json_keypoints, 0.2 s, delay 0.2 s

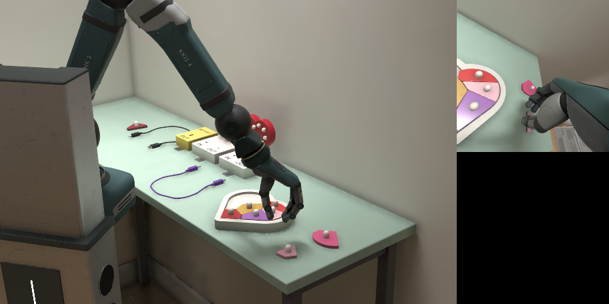R 160 -424 72, -9 8 -99, 30 -95 -10, 17, tips 15 31 124, 24 62 125, 6 63 125. Base. Camera -1164 -742 775, 88 28 -38, 29 -96 -3
{"arm": {"points": [170.9, -433.4, 191.5, 154.5, -406.7, 74.2, 165.5, -441.5, 70.5], "thumb": [14.8, 30.8, 124.3], "index": [24.1, 62.4, 125.2], "middle": [6.2, 62.5, 125.2]}, "base": [0.0, 0.0, 0.000]}

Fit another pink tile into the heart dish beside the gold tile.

{"arm": {"points": [119.4, -469.3, 173.7, 116.9, -440.9, 55.7, 120.4, -477.3, 52.6], "thumb": [15.0, 30.7, 124.2], "index": [24.1, 62.5, 125.2], "middle": [6.2, 62.6, 125.1]}, "base": [-0.2, 0.0, 0.000]}
